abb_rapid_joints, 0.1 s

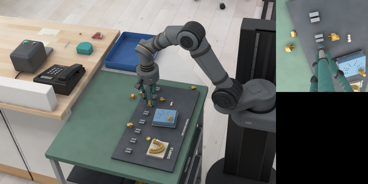R joints 51 48 26 102 -17 61 34, 99 -482 41, -1 0 -100, -51 86 0, 27. Torso joints 682. Base. Camera 1315 -8 1255, -69 -30 -66, -33 94 -9
MoveAbsJ [51.4,47.7,26.1,101.7,-16.9,61.1,34.1], vmax, fine, tool0;
g_MoveTo 26.7;
Set_torso [681.6];
Set_base [0.0,0.0,0.0];

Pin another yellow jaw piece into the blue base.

MoveAbsJ [51.3,47.8,26.2,101.8,-16.8,60.6,34.3], vmax, fine, tool0;
Set_base [-0.1,0.0,0.0];
